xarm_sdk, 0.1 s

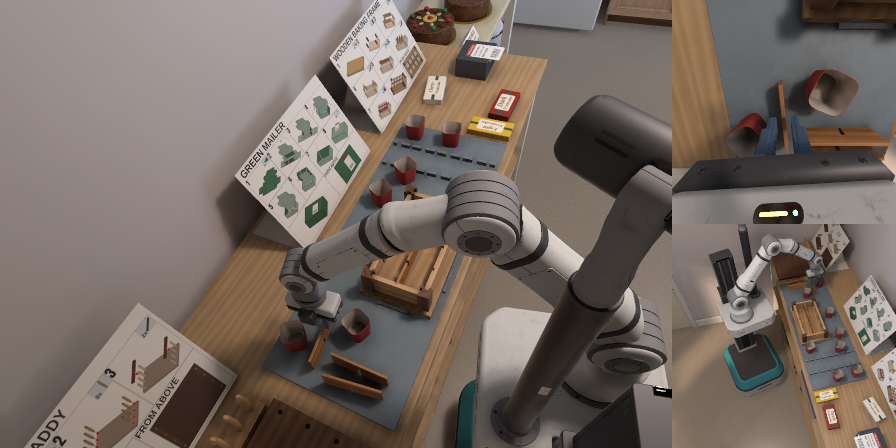R 51 569 89, 0 0 -100, -13 -99 0, 18. Base. Camera -346 291 1033, 56 26 -79, 23 -96 -15
arm.set_servo_cartesian([50.6, 569.4, 89.3, 179.9, 0.0, -7.7])
arm.set_gripper_position(142)
base.move(0.0, 0.0, 0.0)

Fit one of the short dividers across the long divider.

arm.set_servo_cartesian([51.1, 569.7, 89.2, 180.0, 0.1, -7.7])
